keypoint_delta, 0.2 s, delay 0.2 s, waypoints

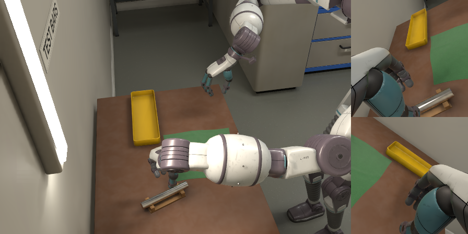R 142 961 1293, 0 100 0, -99 -1 -13, 36, tips 21 30 153, 30 86 154, 6 86 154. L -71 953 809, 0 100 1, 52 1 -85, 43, tips 22 -26 153, 30 -90 155, 6 -90 154. Base. Camera 1897, -3 65 76, 100 4 0

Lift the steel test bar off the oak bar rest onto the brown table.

R502505503505500501496501500t500499500i500500500m500501500 L495507505499500495498499505t500500500i500500500m500501500 B500500500
